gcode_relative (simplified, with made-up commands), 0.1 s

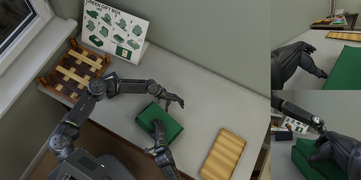R 449 16 110, 8 66 -75, 83 37 42, 44, tips 16 10 105, 17 65 106, 3 68 105, -10 79 103, -22 63 91. L 628 -1 65, -22 -55 -80, -86 50 -11, 81, tips 14 8 103, 18 -85 105, 3 -86 105, -11 -86 103, -23 -84 88. Base. Camera 190 -124 1316, 27 27 -93, 71 -70 0

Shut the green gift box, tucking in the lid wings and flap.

T1 G91 G1 X-2.3 Y-0.2 Z-4.9 A0.1 B1.8 C0.0 S62.5
T1 M100 (thumb) -1.3 -4.7 0.0
T1 M100 (index) 0.0 6.0 0.0
T1 M100 (middle) 0.0 7.8 0.0
T1 M100 (ring) 0.0 1.0 0.0
T1 M100 (little) 0.1 8.2 -1.0
T2 G91 G1 X0.0 Y0.0 Z0.0 A0.0 B0.0 C0.0 S80.3
T2 M100 (thumb) -0.4 -1.0 0.6
